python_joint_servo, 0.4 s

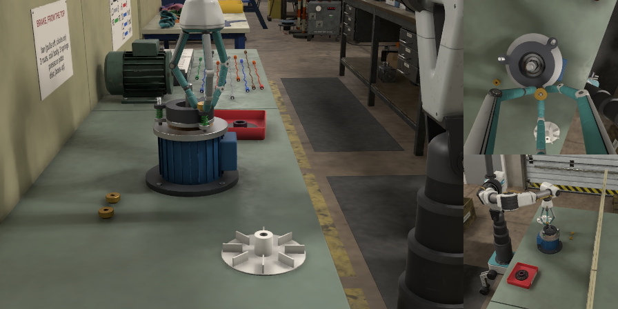R joints 118 41 -113 107 -74 79 77, 469 -115 179, 0 0 -100, -96 29 0, 22, tips 0 -17 198, 15 8 199, -15 9 199. Torso joints 327. Base. Camera 429 1027 466, -1 -95 -32, -100 1 -1
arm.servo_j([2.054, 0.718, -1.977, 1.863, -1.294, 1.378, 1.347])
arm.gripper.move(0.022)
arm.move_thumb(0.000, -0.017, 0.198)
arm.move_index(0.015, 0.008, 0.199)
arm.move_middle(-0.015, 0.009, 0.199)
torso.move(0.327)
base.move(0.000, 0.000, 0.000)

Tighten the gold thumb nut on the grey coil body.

arm.servo_j([2.058, 0.715, -1.980, 1.862, -1.291, 1.377, 1.416])
arm.gripper.move(0.007)
arm.move_thumb(0.000, 0.003, 0.192)
arm.move_index(-0.017, -0.001, 0.186)
arm.move_middle(0.008, -0.012, 0.186)
